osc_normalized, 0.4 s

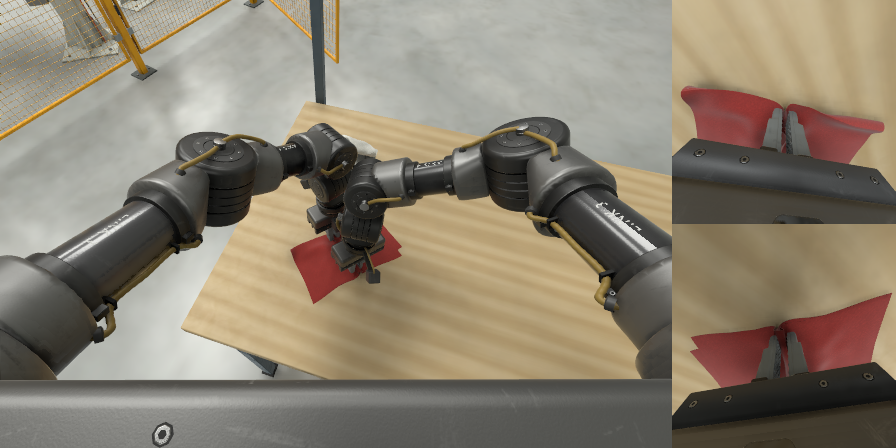R 457 -47 16, 3 2 -100, -50 87 0, 11. L 544 6 16, -3 -1 -100, 50 -87 0, 8. Base. Head 0 58. Camera 119 0 746, 53 0 -85, 0 -100 0

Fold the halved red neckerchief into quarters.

[0.001, -0.001, 0.102, 0.000, 0.000, 0.000, 0.89, 0.003, 0.002, 0.100, 0.000, 0.000, 0.000, 0.90, 0.000, 0.000, 0.000, 0.000, 0.000]
